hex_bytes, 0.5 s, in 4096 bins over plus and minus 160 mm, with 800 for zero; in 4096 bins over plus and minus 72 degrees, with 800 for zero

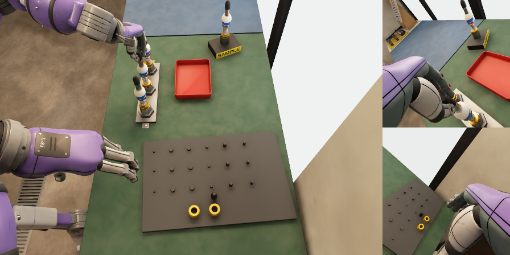R -175 424 175, 0 100 0, 98 0 18, 96, tips 15 -12 123, 21 106 124, 4 106 125, -13 107 122. L -187 616 630, 0 100 0, -37 0 -93, 10, tips 15 -34 124, 24 -59 125, 6 -60 125, -10 -42 57. Base. Camera 806, -3 86 51, 100 4 0

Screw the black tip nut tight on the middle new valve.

8008008008008008000008008008008008008008008008008008008007E780F8017F17FADD9FFF800800800800800800800800800800800800800800800
